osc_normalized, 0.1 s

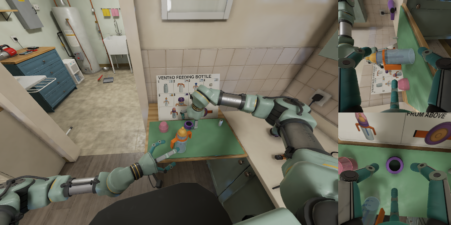R 559 -272 92, 33 -3 -94, -56 -81 -17, 80, tips 0 -48 147, 42 24 147, -42 24 147. L 387 -100 92, 35 -93 -12, -51 -7 -86, 113, tips 0 65 146, 56 -32 146, -56 -32 146. Base. Camera 107 -22 594, 73 -19 -66, -25 -97 0

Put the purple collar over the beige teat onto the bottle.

[0.018, 0.002, -0.029, 0.001, 0.066, 0.001, -0.13, 0.000, 0.000, 0.000, 0.000, 0.000, 0.000, 0.000, 0.000, 0.000, 0.000, 0.000, 0.000, 0.000, 0.000, 0.000, -0.59, 0.000, 0.000, 0.000, 0.000, 0.000, 0.000, 0.000, 0.000, 0.000, 0.000, 0.000, 0.000]
